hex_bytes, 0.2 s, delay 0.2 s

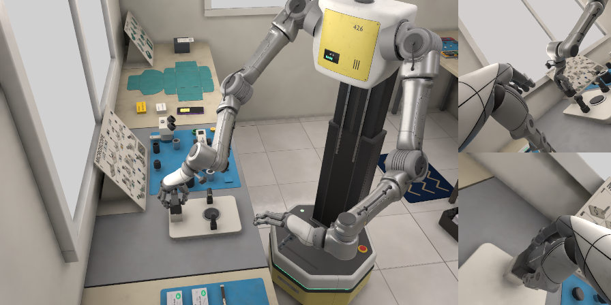R -196 1042 1103, -1 100 2, -99 -1 -14, 40, tips 14 21 134, 27 77 136, 7 77 136, -11 46 61. L 139 964 892, -69 67 27, 62 74 -25, 104, tips 9 10 133, 25 -112 135, 6 -113 135, -11 -113 131. Base. Camera 1891, 0 59 81, 100 -1 0

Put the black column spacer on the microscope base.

7F67FD77B8008008008317F27BB80180085F7FF8008548008007FD821800800800800800800000800800800800800800800800800800800800800800800
